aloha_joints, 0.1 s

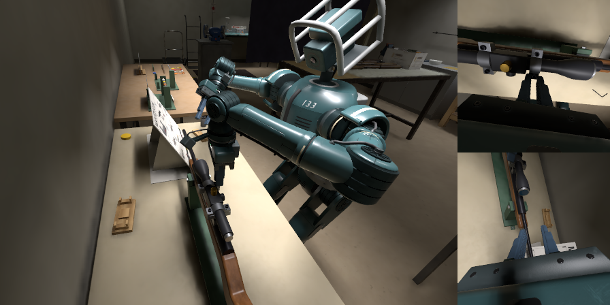R joints 86 46 -62 125 -103 73 -20, 448 -64 297, 51 51 -69, 81 -2 59, 30. L joints 107 42 -92 98 -77 97 50, 466 185 233, 1 0 -100, -12 -99 0, 12. Torso joints 333. Base. Camera 621 625 629, -31 -77 -55, -94 33 7
[1.862, 0.730, -1.604, 1.704, -1.343, 1.699, 0.866, 0.11, 1.508, 0.808, -1.085, 2.184, -1.802, 1.277, -0.345, 0.27, 0.333, 0.000, 0.000, 0.000]

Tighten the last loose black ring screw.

[1.876, 0.721, -1.624, 1.699, -1.333, 1.690, 1.295, 0.20, 1.508, 0.808, -1.084, 2.183, -1.802, 1.276, -0.346, 0.27, 0.333, 0.000, 0.000, 0.000]
